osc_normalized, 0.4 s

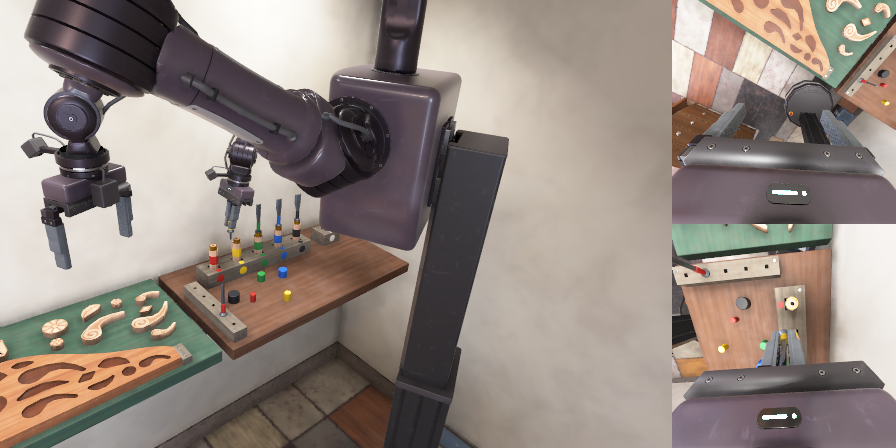R 533 -235 186, 9 19 -98, 91 -42 0, 11. L 427 307 400, 0 0 -100, 0 -100 0, 110. Base. Camera -122 764 765, 28 -86 -43, -93 -36 9

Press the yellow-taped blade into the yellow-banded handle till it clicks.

[0.018, -0.193, -0.013, 0.000, 0.000, 0.000, 1.00, 0.000, -0.004, 0.001, 0.000, 0.000, 0.000, -1.00, 0.000, 0.000, 0.000]
